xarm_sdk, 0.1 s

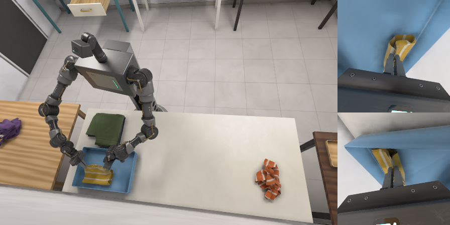R 676 -106 874, 39 45 -80, -86 -14 -50, 4. L 640 79 875, 52 -29 -80, 85 15 50, 5. Base. Camera 662 746 2270, -37 -23 -90, -30 95 -12
right.set_servo_cartesian([676.0, -105.9, 874.1, -148.3, 19.0, -69.1])
right.set_gripper_position(33)
left.set_servo_cartesian([639.7, 78.7, 874.5, 148.2, 19.1, 88.3])
left.set_gripper_position(36)
base.move(0.0, 0.0, 0.0)

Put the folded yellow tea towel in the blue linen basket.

right.set_servo_cartesian([672.3, -107.7, 869.7, -148.4, 19.0, -69.1])
right.set_gripper_position(0)
left.set_servo_cartesian([635.5, 78.9, 870.0, 148.3, 19.1, 88.4])
left.set_gripper_position(50)
base.move(0.3, 0.0, 0.0)
